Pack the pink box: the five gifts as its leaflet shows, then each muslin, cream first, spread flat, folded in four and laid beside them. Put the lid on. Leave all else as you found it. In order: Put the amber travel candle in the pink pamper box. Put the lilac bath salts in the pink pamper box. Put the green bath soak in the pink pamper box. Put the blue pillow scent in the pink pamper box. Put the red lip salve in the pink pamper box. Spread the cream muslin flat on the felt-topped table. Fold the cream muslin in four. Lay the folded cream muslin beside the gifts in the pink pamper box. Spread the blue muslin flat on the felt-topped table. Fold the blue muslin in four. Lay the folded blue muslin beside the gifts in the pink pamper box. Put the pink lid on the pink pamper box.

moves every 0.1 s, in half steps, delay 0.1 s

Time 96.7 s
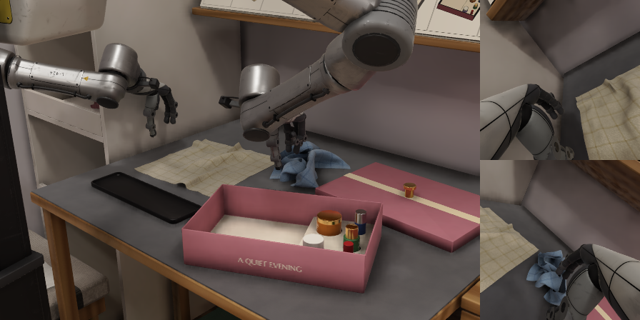C521 R521624578507599512551486585059t512513634i526589636m507589635r489543571e549538484 L447624636506599513458514410060t512487634i526411635m506411635r489456571e345567598

R501502599514494492500e476522564 L575502563524496504500e595504514
R502502601514492492500 L575502565524496504500e597498514
R499498598514492492500 L575500563526496504500e598496509
R496496594516492492500 L572498560526494504500e601494506
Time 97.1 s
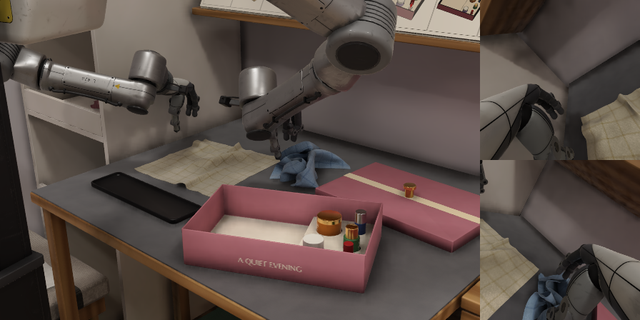C521 R521625599511597522546475585059t512513634i526589636m507589635r489543571e544542496 L462625650502596529460527413060t512487634i526411635m506411635r489456571e362568600

R496496594516492492500 L571498558526494504500e604488503
R496498596516494492500 L568498554525496502500e601484500
R499498598516494492500 L543498536516498500500
R499504591514492492500 L516502514
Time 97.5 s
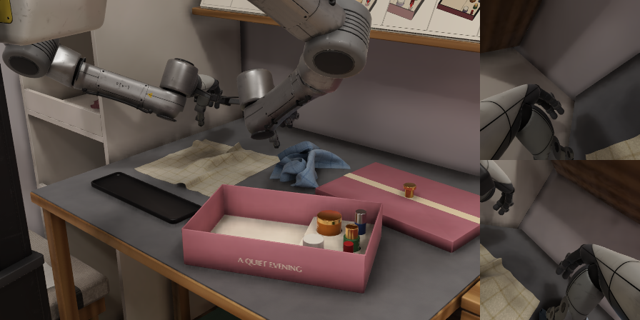C521 R521624620516593533540464584059t512513634i526589636m507589635r489543571e537547508 L477625663498589545462541417060t512487634i526411635m506411635r489456571e382566601

R496526557 L498526501
R495548520506498498500e455532524 L497548497
R498554499 L497554497
R501546496502500499500 L499544498
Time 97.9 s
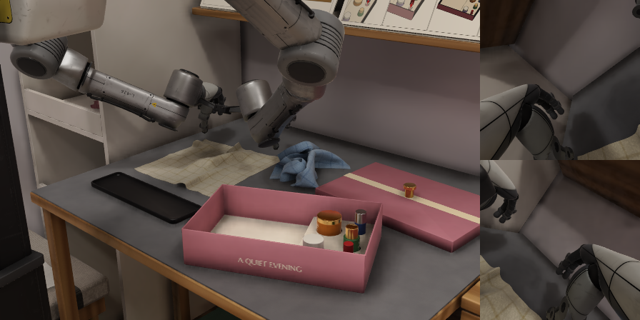C521 R521632630517591538537458583059t512513634i526589636m507589635r489543571e528552517 L477632664499589546462542418060t512487634i526411635m506411635r489456571e387566599

R501532496 L499530498
R499520496 L499518498
R498508499 L498508501
L498508507
